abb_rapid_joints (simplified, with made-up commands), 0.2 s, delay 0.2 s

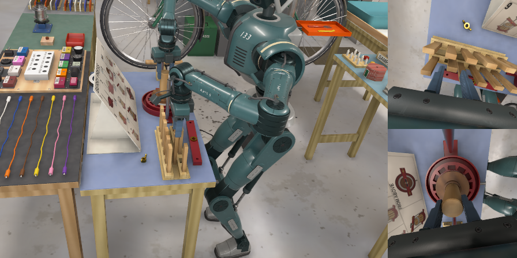R joints 111 32 -111 117 -78 75 -20, 379 -100 149, 0 -1 -100, -99 -16 0, 39. L joints 91 67 -88 119 92 -92 52, 391 283 151, 0 0 -100, 0 -100 0, 34. Torso joints 389. Base. Camera 598 1235 872, -22 -78 -59, -98 20 9
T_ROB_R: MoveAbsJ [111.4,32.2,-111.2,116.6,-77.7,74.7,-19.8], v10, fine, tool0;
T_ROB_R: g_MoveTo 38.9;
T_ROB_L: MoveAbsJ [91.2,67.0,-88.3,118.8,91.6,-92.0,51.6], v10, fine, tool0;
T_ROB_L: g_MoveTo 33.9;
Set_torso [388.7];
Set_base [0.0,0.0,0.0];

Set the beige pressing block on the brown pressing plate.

T_ROB_R: MoveAbsJ [110.3,32.0,-111.9,116.8,-79.2,73.7,-19.3], v30, fine, tool0;
T_ROB_R: g_MoveTo 29.0;
Set_base [-0.1,-0.1,0.0];
